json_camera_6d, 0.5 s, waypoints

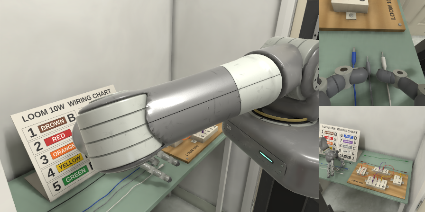R -34 212 875, 55 52 65, 68 16 -71, 13, tips 0 -19 158, 30 124 157, 0 17 160, -30 125 157. Base. Camera 562, 1 -92 -38
{"arm": {"position": [-0.034, 0.212, 0.875], "rotation": [0.475, -0.839, 0.267, 0.684, 0.160, -0.712], "gripper": 0.013, "thumb": [0.000, -0.019, 0.158], "index": [0.030, 0.124, 0.157], "middle": [0.000, 0.017, 0.160], "ring": [-0.030, 0.125, 0.157]}, "base": [0.000, 0.000, 0.000]}

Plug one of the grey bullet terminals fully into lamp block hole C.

{"arm": {"position": [-0.026, 0.231, 0.892], "rotation": [0.472, -0.842, 0.262, 0.688, 0.165, -0.707], "gripper": 0.013, "thumb": [0.000, -0.020, 0.157], "index": [0.030, 0.125, 0.157], "middle": [0.000, 0.017, 0.161], "ring": [-0.030, 0.125, 0.157]}, "base": [0.000, 0.000, 0.000]}
